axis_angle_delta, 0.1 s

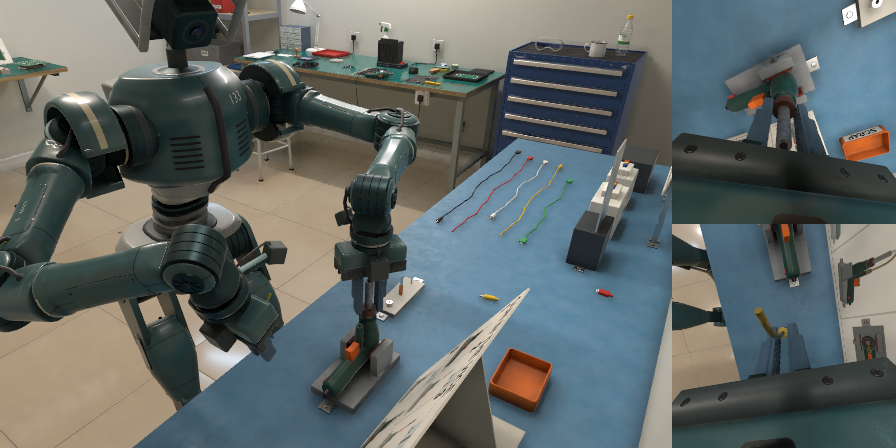R 508 -204 992, -5 41 -91, 99 13 1, 11. L 508 26 942, 0 0 -100, 49 87 0, 26. Base. Camera 954 -526 1477, -61 64 -47, 73 69 0

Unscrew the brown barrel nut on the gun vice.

right position: 0.0 0.0 0.0; gripper: 0.0
left position: 0.0 0.0 0.0; rotation: 0.00 0.00 1.00 2.0; gripper: 0.0
